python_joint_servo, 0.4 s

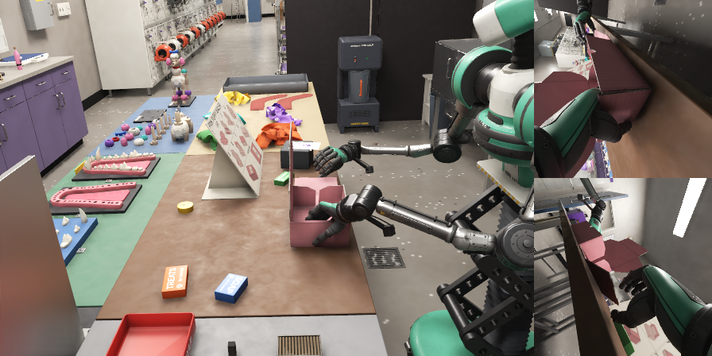R joints 9 25 15 78 119 -71 -126, 530 -300 837, 77 46 -45, 2 68 73, 44, tips 15 17 125, 21 76 126, 4 77 126, -12 77 122, -27 80 110. L joints 32 31 -30 96 60 -54 -84, 583 111 825, 67 -1 -74, 6 100 5, 3, tips 18 -38 123, 21 -57 124, 3 -56 125, -12 -56 121, -27 -56 108. Torso joints 243. Base. Camera 663 1177 1476, 4 -92 -40, -100 -2 -5
right.servo_j([0.163, 0.432, 0.269, 1.354, 2.080, -1.230, -2.201])
right.gripper.move(0.044)
right.move_thumb(0.015, 0.017, 0.125)
right.move_index(0.021, 0.076, 0.126)
right.move_middle(0.004, 0.077, 0.126)
right.move_ring(-0.012, 0.077, 0.122)
right.move_little(-0.027, 0.080, 0.110)
left.servo_j([0.559, 0.543, -0.524, 1.674, 1.039, -0.946, -1.472])
left.gripper.move(0.003)
left.move_thumb(0.018, -0.038, 0.123)
left.move_index(0.021, -0.057, 0.124)
left.move_middle(0.003, -0.056, 0.125)
left.move_ring(-0.012, -0.056, 0.121)
left.move_little(-0.027, -0.056, 0.108)
torso.move(0.243)
base.move(0.000, 0.000, 0.000)

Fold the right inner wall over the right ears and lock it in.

right.servo_j([0.120, 0.381, 0.226, 1.461, 2.043, -1.138, -2.180])
right.gripper.move(0.025)
right.move_thumb(0.015, 0.028, 0.125)
right.move_index(0.021, 0.065, 0.126)
right.move_middle(0.004, 0.066, 0.126)
right.move_ring(-0.012, 0.068, 0.122)
right.move_little(-0.027, 0.075, 0.110)
left.servo_j([0.543, 0.542, -0.523, 1.671, 1.038, -0.914, -1.499])
left.gripper.move(0.000)
left.move_thumb(0.021, -0.068, 0.108)
left.move_index(0.020, -0.042, 0.118)
left.move_middle(0.004, -0.046, 0.120)
left.move_ring(-0.012, -0.054, 0.120)
left.move_little(-0.027, -0.055, 0.108)
